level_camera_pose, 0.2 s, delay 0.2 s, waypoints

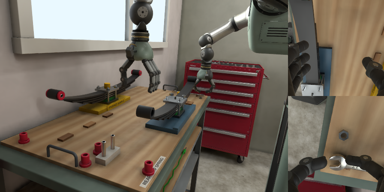R 377 299 1257, 1 100 0, -99 1 10, 28, tips 0 -23 129, 23 101 131, 0 22 131, -23 102 129. L -12 153 718, 0 100 -1, -91 1 41, 93, tips 0 56 145, 23 -54 147, 0 -54 147, -23 -54 147. Base. Camera 343, 1 26 97, 100 -5 0
R594575564501600500401501510028t500500500i500500500m500500500r500500500 L497538429500600499409501541093t500500500i500500500m500500500r500500500 B500500500

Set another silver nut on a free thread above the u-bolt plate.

R592577562501600500401501510028i500502498 L497538429500600499409501541094
